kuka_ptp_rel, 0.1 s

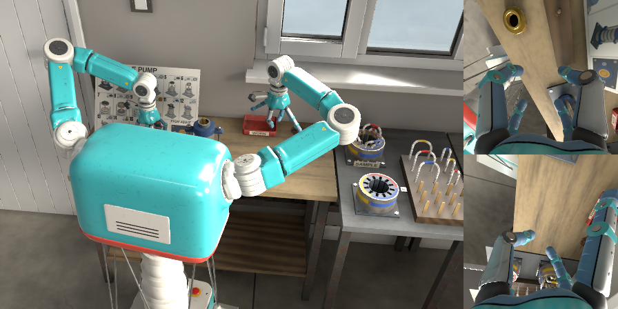R joints 94 74 -66 108 -72 98 -101, 437 -283 237, 1 1 -100, 92 -38 0, 28, tips 0 -21 124, 96 0 109, 0 21 123, -96 0 108. L joints 114 59 -96 128 -73 69 119, 350 154 149, 0 0 -100, 83 56 0, 73, tips 0 43 123, 43 0 123, 0 -43 123, -43 0 123. Torso joints 323. Camera -933 -469 1247, 74 18 -65, 25 -97 2

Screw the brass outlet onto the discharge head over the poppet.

R: PTP_REL {A1 -0.01, A2 0.04, A3 0.01, A4 0.05, A5 0.01, A6 -0.01, A7 0.00}
R: GRIP(28.1)
L: PTP_REL {A1 -1.59, A2 3.92, A3 -2.54, A4 3.78, A5 -4.26, A6 -1.35, A7 7.91}
L: GRIP(74.0)
